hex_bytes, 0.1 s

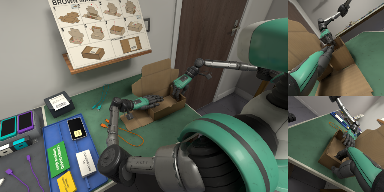R 196 612 722, -9 100 -4, -86 -10 -49, 7, tips 16 37 123, 24 58 125, 6 58 124, -10 43 55, -22 42 51. L 26 653 637, 46 88 14, -75 47 -47, 27, tips 47 -106 74, 26 -143 97, 5 -154 102, -17 -144 97, -40 -123 84. Base. Camera 1502, -1 64 77, 100 2 0

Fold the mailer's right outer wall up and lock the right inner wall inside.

7FF802807800800800FFC800800800800800800800800800800800800800800800800800800800800800B35800800800800800800800800800800800800800800800800800800
